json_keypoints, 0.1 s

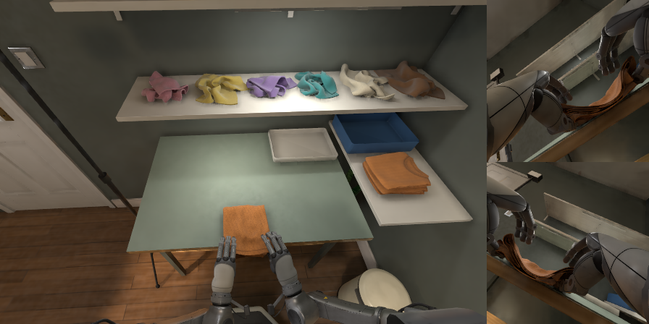R 399 -106 843, 88 30 -37, 37 8 93, 38, tips 14 24 134, 25 78 135, 6 78 135, -12 78 131. L 395 25 842, 92 -8 -37, -37 8 -93, 41, tips 14 -22 134, 25 -80 135, 7 -79 135, -12 -79 132. Base. Camera 130 -5 1624, 65 -4 -76, -6 -100 0
{"right": {"points": [293.6, -142.1, 887.7, 388.1, -107.8, 815.9, 409.5, -103.4, 869.6], "thumb": [14.1, 23.7, 134.3], "index": [24.8, 78.2, 135.3], "middle": [6.1, 77.6, 135.4], "ring": [-11.5, 78.4, 131.3]}, "left": {"points": [284.0, 34.7, 886.5, 383.7, 27.2, 813.6, 406.0, 22.3, 869.8], "thumb": [13.9, -22.4, 134.1], "index": [24.9, -79.5, 135.4], "middle": [6.7, -78.7, 135.4], "ring": [-11.5, -79.2, 131.7]}, "base": [0.0, 0.0, 0.000]}

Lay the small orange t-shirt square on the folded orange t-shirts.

{"right": {"points": [292.2, -143.5, 883.6, 388.6, -108.7, 816.7, 406.1, -105.1, 860.7], "thumb": [15.1, 29.6, 134.3], "index": [24.8, 73.3, 135.3], "middle": [6.1, 72.3, 135.4], "ring": [-11.5, 73.1, 131.3]}, "left": {"points": [282.5, 36.5, 883.1, 384.0, 28.7, 814.7, 402.7, 24.5, 861.8], "thumb": [14.9, -27.3, 134.1], "index": [24.9, -74.3, 135.4], "middle": [6.7, -73.4, 135.4], "ring": [-11.5, -72.8, 131.7]}}
